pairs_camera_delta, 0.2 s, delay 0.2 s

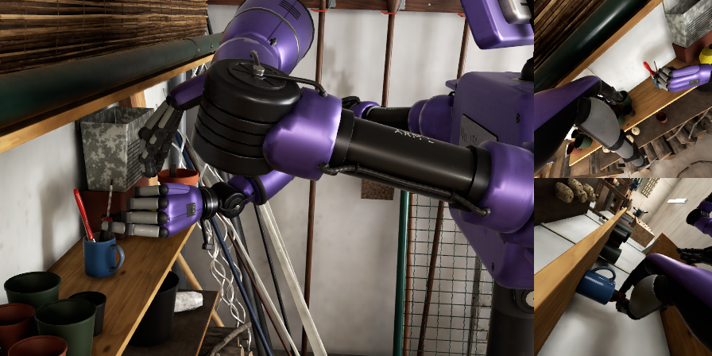R -397 112 1609, -100 2 -9, 9 12 -99, 3, tips 20 65 216, 28 111 218, 11 79 109, -18 76 98, -39 74 89. L -131 -24 1300, -3 97 25, 100 5 -6, 168, tips 26 18 216, 37 -182 218, 7 -183 219, -22 -184 213, -49 -181 180. Camera 657, 3 -97 -25

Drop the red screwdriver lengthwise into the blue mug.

R: position x=-3 y=+15 z=+3 rotation rx=+2.0 ry=+1.0 rz=-5.1 grip=-3 thumb thumb_x=+2 thumb_y=+19 thumb_z=-6 index index_x=+2 index_y=-20 index_z=-6 middle middle_x=+0 middle_y=+0 middle_z=+0 ring ring_x=-1 ring_y=+0 ring_z=+0 little little_x=+1 little_y=+0 little_z=+0 | L: position x=+0 y=+0 z=+0 rotation rx=+0.1 ry=+0.0 rz=+0.1 index index_x=+0 index_y=+0 index_z=+0 middle middle_x=+0 middle_y=+0 middle_z=+0 ring ring_x=+0 ring_y=+0 ring_z=+0 little little_x=+0 little_y=+0 little_z=+0
